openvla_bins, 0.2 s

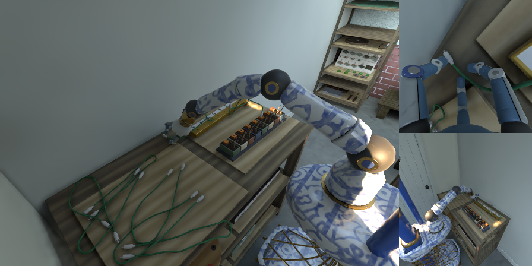R -127 24 1062, -42 49 76, 73 69 -4, 40, tips 0 -47 147, 14 4 146, -22 1 147. Base. Camera 1537, -3 -78 -63

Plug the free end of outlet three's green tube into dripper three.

128 128 128 128 128 128 70 128 128 128 123 127 129 136 134 129 128 128 128
